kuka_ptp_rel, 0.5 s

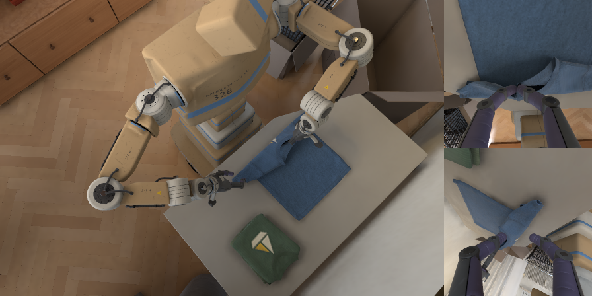R joints 100 70 -108 130 -39 6 -55, 336 -196 835, 15 65 -75, -88 -26 -40, 39, tips 0 -28 146, 0 28 147. L joints 110 5 -111 96 -69 17 -89, 372 91 813, -4 0 -100, 0 -100 0, 0, tips 0 7 147, 0 -9 148. Torso joints 391. Base. Camera 464 -358 1941, -22 17 -96, 65 76 -2

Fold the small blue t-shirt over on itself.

R: PTP_REL {A1 -0.04, A2 0.00, A3 -0.01, A4 -0.04, A5 0.02, A6 0.01, A7 -0.05}
R: GRIP(39.5)
L: PTP_REL {A1 2.58, A2 1.24, A3 1.83, A4 7.92, A5 1.10, A6 5.21, A7 6.95}
